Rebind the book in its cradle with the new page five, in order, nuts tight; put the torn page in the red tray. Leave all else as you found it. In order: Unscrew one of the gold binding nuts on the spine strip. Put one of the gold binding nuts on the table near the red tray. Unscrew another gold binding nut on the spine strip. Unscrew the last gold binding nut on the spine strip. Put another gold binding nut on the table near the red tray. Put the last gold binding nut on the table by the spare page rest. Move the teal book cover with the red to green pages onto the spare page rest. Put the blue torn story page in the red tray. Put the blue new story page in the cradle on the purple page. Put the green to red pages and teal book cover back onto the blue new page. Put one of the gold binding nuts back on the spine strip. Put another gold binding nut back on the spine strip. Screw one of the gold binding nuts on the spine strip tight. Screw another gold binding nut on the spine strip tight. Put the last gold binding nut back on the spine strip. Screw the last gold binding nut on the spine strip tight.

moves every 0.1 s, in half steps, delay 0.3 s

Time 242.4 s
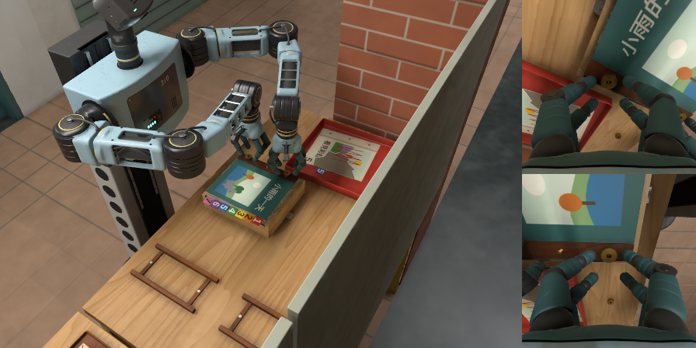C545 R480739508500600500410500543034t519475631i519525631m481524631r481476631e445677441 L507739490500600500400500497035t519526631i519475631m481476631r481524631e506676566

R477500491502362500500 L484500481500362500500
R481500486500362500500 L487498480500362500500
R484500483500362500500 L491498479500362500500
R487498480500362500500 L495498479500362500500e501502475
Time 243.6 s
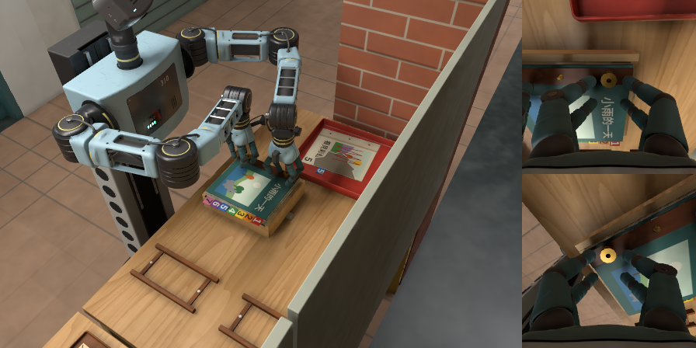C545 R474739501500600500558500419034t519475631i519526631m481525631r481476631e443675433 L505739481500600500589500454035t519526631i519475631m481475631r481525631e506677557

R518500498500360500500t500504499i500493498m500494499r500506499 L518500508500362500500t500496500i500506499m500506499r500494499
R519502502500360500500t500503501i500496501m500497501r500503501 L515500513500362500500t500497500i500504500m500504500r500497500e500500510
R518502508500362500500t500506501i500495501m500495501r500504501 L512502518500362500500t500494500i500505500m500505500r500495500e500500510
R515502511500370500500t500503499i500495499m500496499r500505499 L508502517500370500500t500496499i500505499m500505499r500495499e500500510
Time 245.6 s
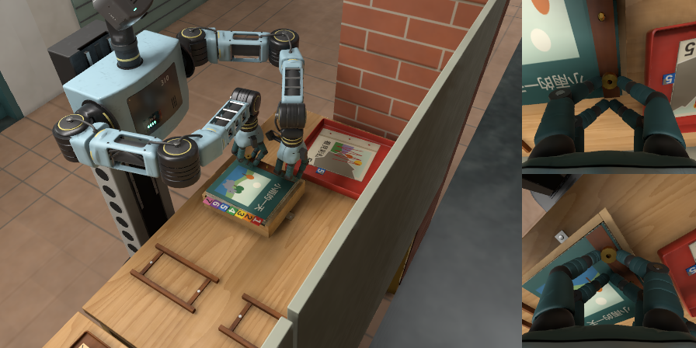C545 R479740500500600500596500528016t518483631i519516631m481508628r481493628e443676433 L510740482500600500573500568016t519517631i519484631m481494629r481508629e506679558

R480498513500642500500t500510497i500484494m500493497r500507497 L476498501500642498500t500490496i500517493m500508496r500492496
R483498516500642500500t500511496i500484493r500507496 L477498507500642500500
R485498518500642500500 L478498511500640500500
R490498521500642500500 L483498516500640500500
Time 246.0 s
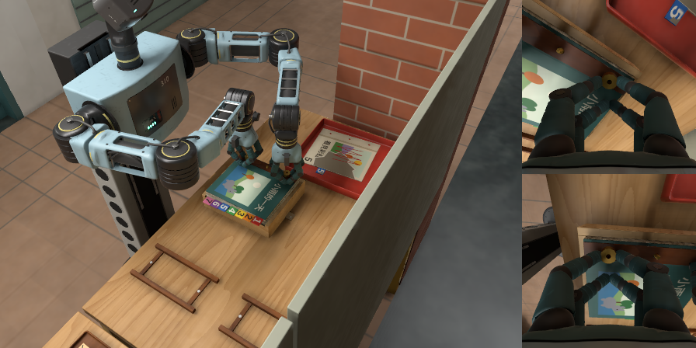C545 R475740501500600500582500442015t518484631i519515631m481507628r481494628e442676432 L506740481500600500599500485015t519516631i519485631m481495628r481507628e506678557

R495498522500642500500m500493497 L485498518500642500500
R501498522500642498500 L490498521500642500500e500492518
R504498520500642498500 L495498522500642500500
R510498518500640498500e507508521 L500498520500640500500
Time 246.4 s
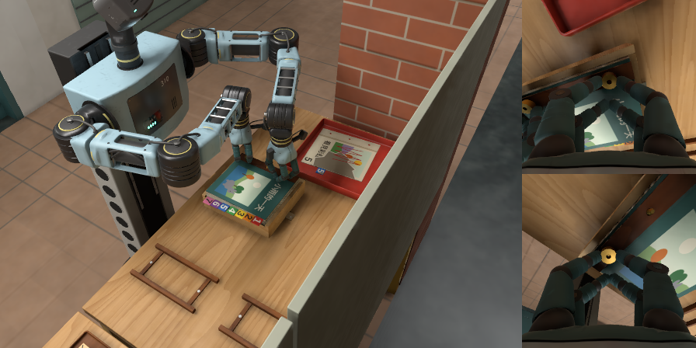C545 R473740504500600500506500400015t518484631i519515631m481507628r481495628e443676434 L503740483500600500551500414015t519516631i519485631m481495628r481507628e506678558

R514498515500640500500 L504498520500640498500e498498521
R517498511500642500500e503510516 L510498516500642498500e500492516
R518498506500642500500 L513498513500642500500
R518498500500642498500 L517498511500642500500
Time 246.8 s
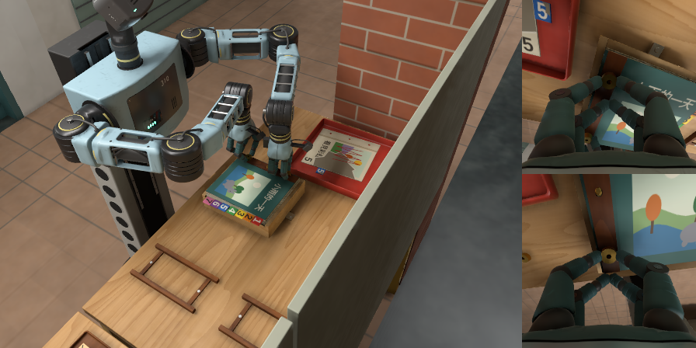C545 R475740508500600500426500433015t518484630i519516631m481507628r481495628e444676438 L503740487500600500465500407015t519516631i519485631m481495628r481507628e506677562

R520498496500640498500 L518496506500642500500
R519498492500640498500 L518498500500642500500
R515498486500640500500 L520498496500642500500
R513498483500642500500t501509496i499483493r500507497 L518498490498642500500
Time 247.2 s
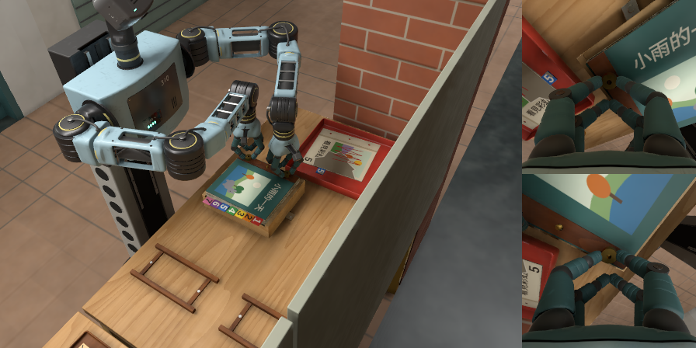C545 R478740509500600500401500517015t518485630i519516631m481507628r481495628e445678440 L506740490500600500405500469015t519516631i519485631m481495628r481507628e506676565

R510498479500642500500 L515498486498642500500
R504498479500642498500i499483493 L513498483500640498500e502492481
R499498478500632498500i499483493 L508498482500632498500
R499498484500592500500t500510497i499483494 L503496487500592500500
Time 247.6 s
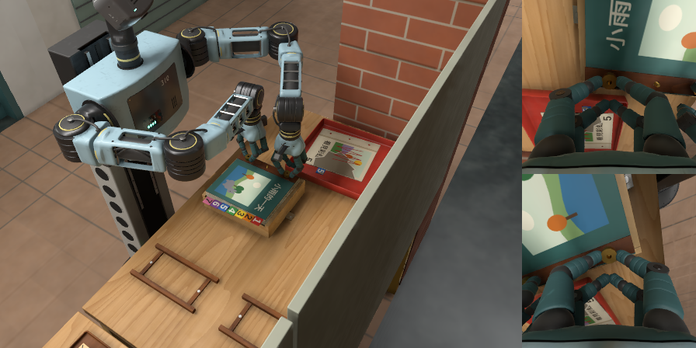C545 R482740507499600500451500587015t518484630i519516631m481507628r481495628e445678440 L510740489499600500417499555015t519516631i519485631m481495628r481507628e506677565

Ri499483494 L498498492500546500500
Ri499483493 L498498498
R498498498t500509497i499485494m500495498r500505498 Lt500493498i500511496m500503499r500497499
Rt500510496i499484493m500493497r500507497 Lt500496499i501507498m500499501r500501501
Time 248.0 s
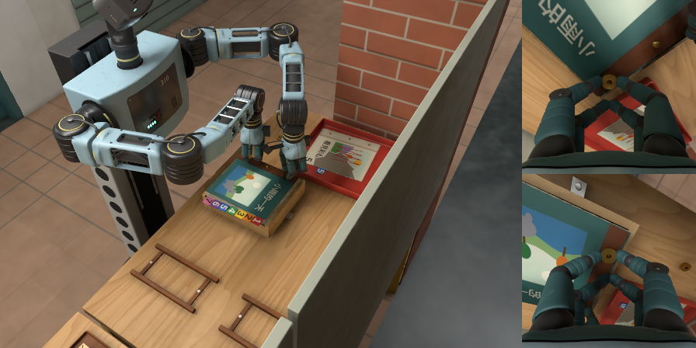C545 R482740503500600500521500598015t519484630i519516631m481507628r481495628e444678437 L512740486500600500474500596015t519516631i519485631m481495628r481507628e506676562

Rt500508497i499487495m500495497r500505497 Lt500497499i500506498m500500499r500501500
R498496498t500503499i500496498m500498499r500502499 L496496499500498500500t500499499i500502499m500501499r500499499
R498496500500496500500t500499500i500501500m500501500r500499500 L496496499500496500500t500500499i500500499m500500499r500500499
R498494502500486500500t500496500i500503500m500503500r500497500 L496496501500486500500t500502500i500498500m500498500r500502500
R497494505500470500500t500494500i500505500m500507501r500493501 L495494505500470500500t500504500i500496500m500496500r500504500
R496496511500432500500t500490500i500509500m500513502r500485502 L492494510500432500500t500510500i500491500m500486502r500513502
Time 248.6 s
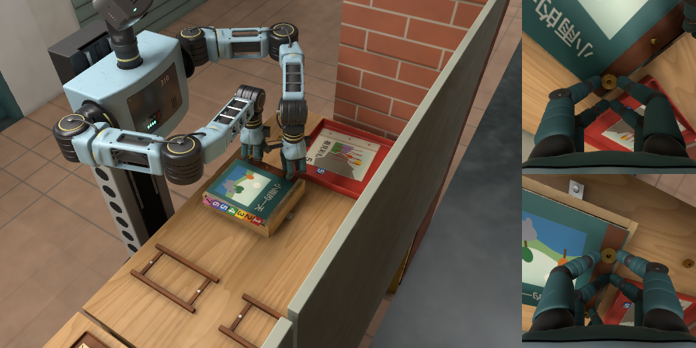C545 R482740503499600500523500597016t519484631i519516631m481507628r481494628e444678437 L512740486500600500476500597017t519517631i519484631m481494628r481508628e506676562

R495498515500396498500t500494500i500507499m500513502r500485502 L487496515500394500500t500507500i500493500m500485502r500513502
R492498520500372498500i500504500m500511502r500489502 L483500516500372500500t500503500m500487502r500511502
R488498519500364500500t500501500i500501500r500494501 L480500513500364500500r500507501
R483498516500362500500r500496501 L477498509500362500500m500496501
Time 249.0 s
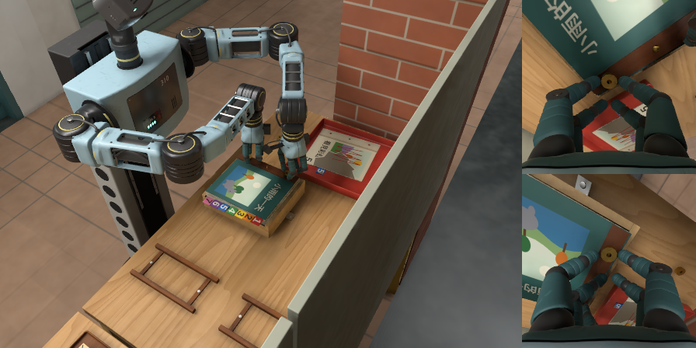C545 R482739505499600500494500600031t519475631i519523631m481516629r481484629e445677439 L511739487500600500449500586030t519524631i519478631m481486629r481515629e506676564

R480500513500362500500 L476498503500362502500e500496502
R477500509500362500500m500501500 L477498499500362502500
R477498505500362500500 L476498495500362502500m500499500
R475498499500362500500 L477500491502360500500
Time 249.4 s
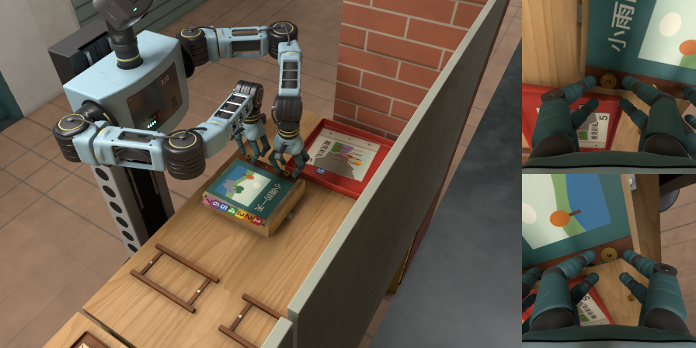C545 R481739508500600500428500570034t519475631i519525631m481524631r481476631e445677441 L508739490500600500404500529034t519525631i519475631m481476631r481523631e506677566

R476498495500362500500 L479500486502362500500
R477500491500362500500 L484498481500362500500
R479500486500362500500 L487498480500362500500
R484500483500362500500 L493498479500362500500r500501500e501498477
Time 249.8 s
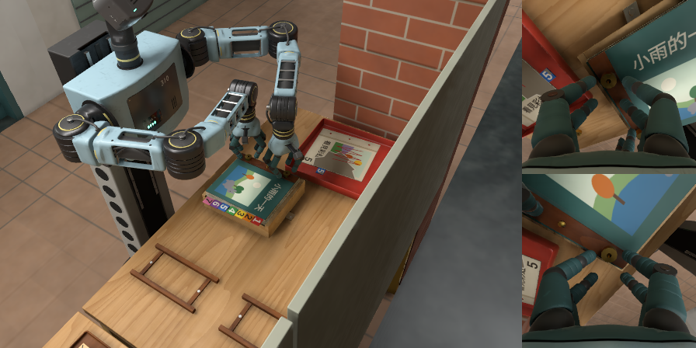C545 R477739509500600500401500489034t519475631i519525631m481525631r481475631e445677440 L504739489500600500417500445034t519525631i519475631m481475631r481524631e506676565

R487498480500362500500 L497500478500362500500
R491498477500362500500 L501498477500360500500
R495500477500362500500 L505498478500362500500
R501500477500362500500 L510498481500362500500
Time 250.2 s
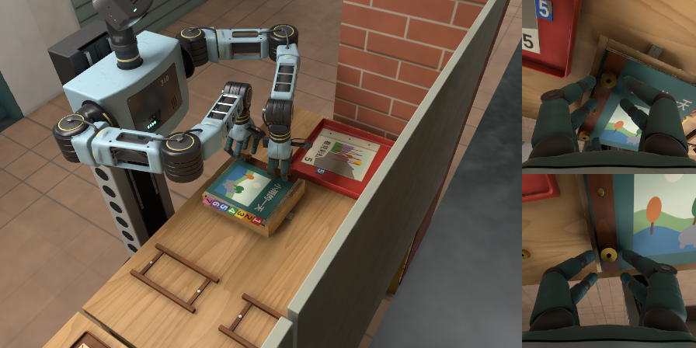C545 R474739507500600500445500417034t519475631i519525631m481525631r481475631e444676437 L502739486500600500489500401034t519525631i519475631m481475631r481524631e506677561

R506500480500362500500 L513500485500362500500
R510498481500362500500 L516500490500362500500
R513498485500362500500i500498500m500499500r500501500 L517498494500362500500i500501500e500496492
R516498488500360500500t500505499i500491498m500492498r500509498 L518498498500362500500t500496499i500508498m500508498r500493499
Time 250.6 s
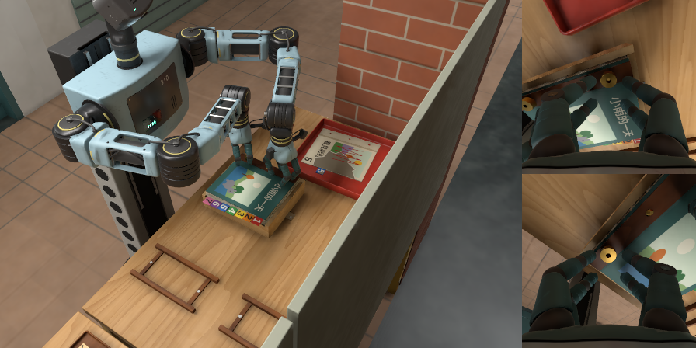C545 R473739503500600500529500404034t519475631i519525631m481525631r481475631e443675433 L504739482500600500569500428034t519525631i519475631m481475631r481525631e506677558

R519500494500360500500t500500501i500498500m500499500r500501500 L519500502500362500500t500498500i500502500m500502500r500498500
R520500498500362500500t500507498i500488497m500489497r500511497 L518502508500362500500t500494499i500510498m500510498r500490498
R519502502500362500500t500504501i500496501m500497501r500504501 L517502513500362500500t500497501i500503501m500502501r500497501
R518502506500362500500t500510500m500492501r500503501 L514502517500362500500t500494501i500504501m500504501r500496501
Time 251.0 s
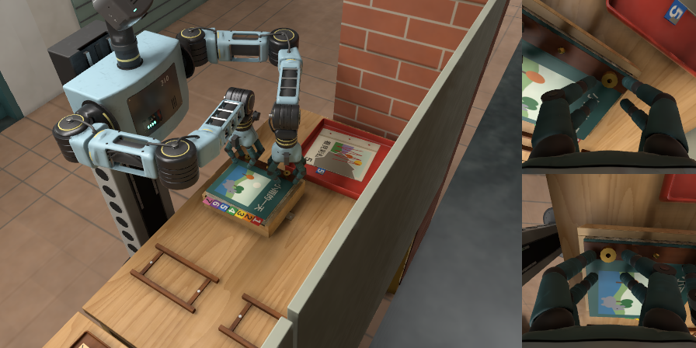C545 R476739500500600500596500471027t519478630i519521631m481521630r481479630e442676432 L508739480500600500598500518029t519523630i519478630m481478630r481522630e506677557

R515502511500370500500t500503501i500503501m500499502r500502502 L510500516500370502500t500495499i500508498m500508498r500493498
R508502508500410498500t500499500m500497501r500504501 L503500512500410500500t500487495i500520492m500520492r500480492
R503500503500456498500t500502499i500497499r500501499 L499500506500456500500t500482492i500528486m500526487r500474487
R500500500t500510496i500486495m500489495r500511495 Lt500483493
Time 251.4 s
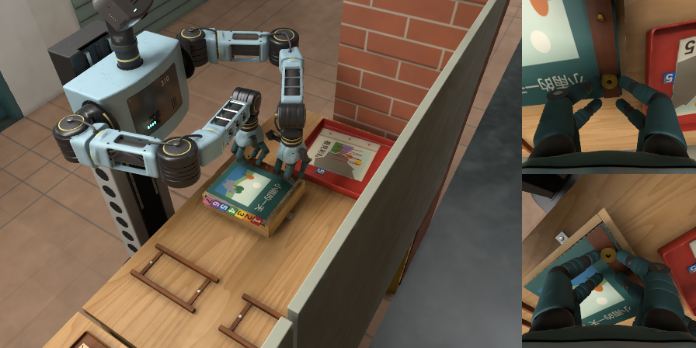C545 R480739500499600500589500546018t519482631i519517631m481516630r481483631e443676434 L511740483500600500558500581021t519519631i519482631m481482631r481518631e506678559

Rt500517494i500476490m500480490r500519490 Lt500483493i500527486m500516492r500484492
Rt500512495i500482493m500487493r500513494
R496498499500508500500t500509497i500487495m500496498r500503499 L498498498500508500500
R491498496500550500500m500497499 L494498493500550500500
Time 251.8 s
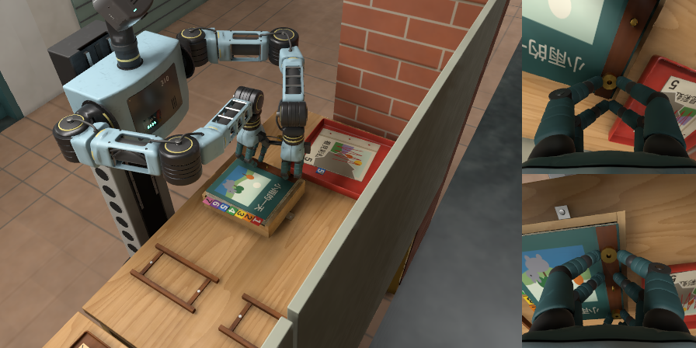C545 R481740501500600500564500577018t519483631i519517631m481512631r481487630e444676435 L511740484500600500522500598015t519516630i519485630m481495626r481506626e506679560

R484498491500596500500 L491498486500596500500e500492484
R479498490500628500500 L484498483500628500500
R476498493500640500500t500511496i500484494m500494497r500506497 L480498484500638498500
R475498497500642500500t500513495i500481492m500491495r500509495 L477498489500642498500
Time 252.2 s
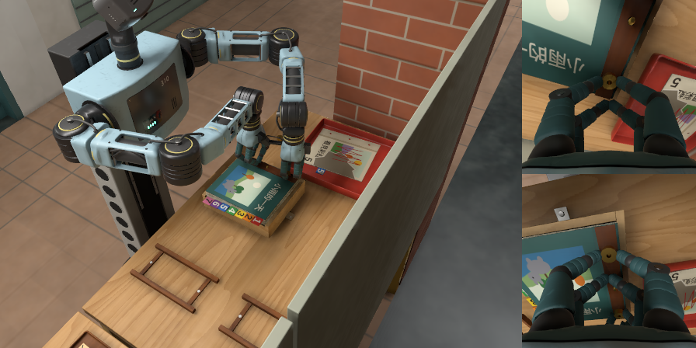C545 R481740501500600500571500570016t519484631i519516631m481506628r481493628e443676435 L511740484500600500531500595014t519516630i519485630m481495627r481506627e506679560

R476498503500642500500t500515494i500479491m500489494r500511494 L476498491500642498500
R477498507500642498500t500517493i500477489m500486493r500513493 L475498497500642500500
R478498513500642498500t500518492i500474487m500484491r500515492 L476498501500640500500
R483498516500642500500t500519491i500473486m500483490r500517490 L477498507500640500500
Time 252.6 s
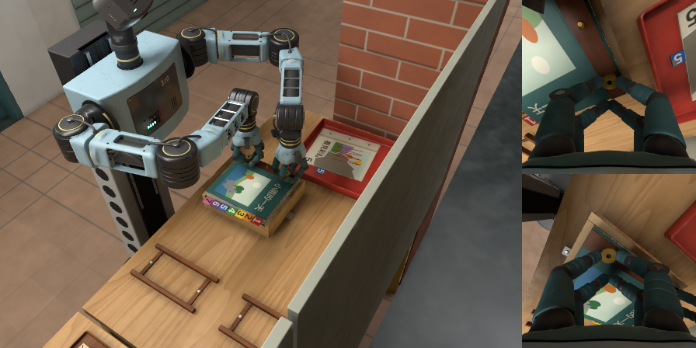C545 R477740500500600500600500494015t519484631i519515630m481506627r481494627e443676432 L509740481500600500592500540014t519516630i519486630m481495627r481506627e506678557

R485498518502642500500e504512509 L478498511500640498500e500492508
R492498520502642500500r500517491 L483498514500642498500
R496498521500642500500 L485498518500642500500
R500498520500642500500 L490498521500642500500
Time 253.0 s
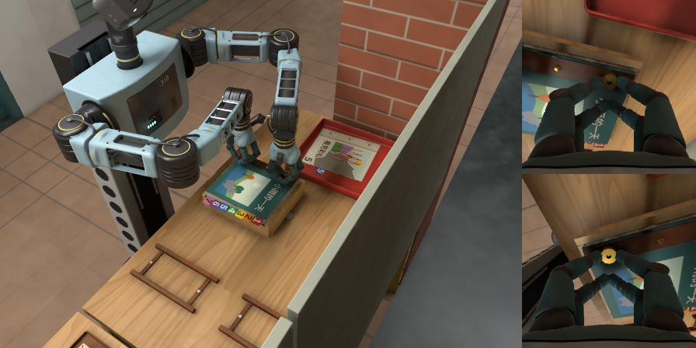C545 R474740502500600500558500418014t518485630i519515630m481505627r481494627e443676433 L505740481500600500589500454014t519516630i519486630m481495627r481506627e506678557

R504498520500642500500 L495498522500642500500
R510498516500642498500 L500498520500642500500
R513498513500640498500 L504498520500642500500
R517498511500642500500 L510498516500642500500e500492516
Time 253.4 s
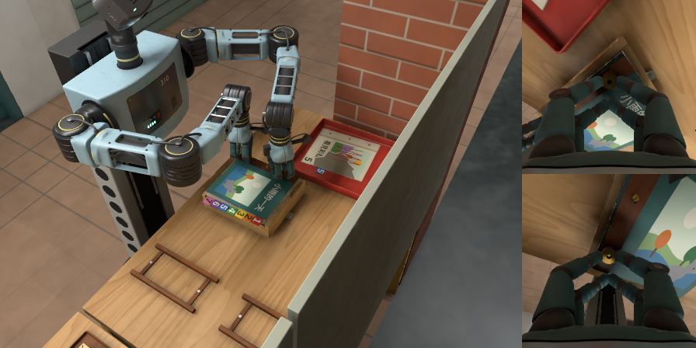C545 R473740506500600500472500404014t518485630i519515631m481505627r481494627e444677436 L502740484500600500519500402014t519516630i519485630m481495627r481506627e506677560

R518498506500642500500 L513498513500642498500
R519498502500642500500 L516498509500642498500
R520498498500640498500 L518498506500642500500
R519498492500640498500 L518498500500642500500
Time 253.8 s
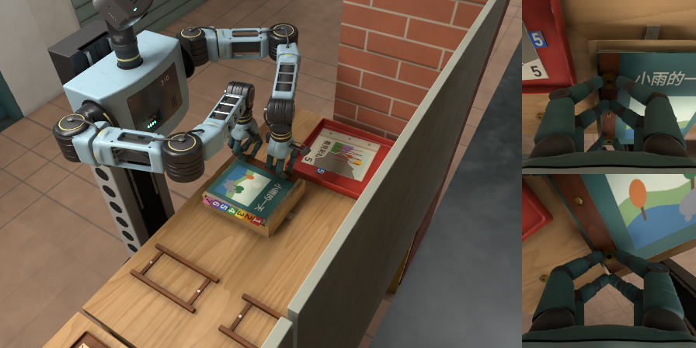C545 R476740509500600500408500461014t518485630i519516631m481505627r481494627e445678439 L503740488500600500435500424014t519516630i519485630m481495627r481506627e506677564

R515498486500642498500t501516493i499475487m500486492r500514492 L518498496500642500500
R513498483500642500500t501517492i499472485m500484490r500516490 L516498490500642500500
R510498479500642500500t501515494i499475488m500487493r500513493 L515498486500642500500e501496487
R504498479500642500500t501509497i498483493m500495497r500505497 L511498483500642500500e502492481
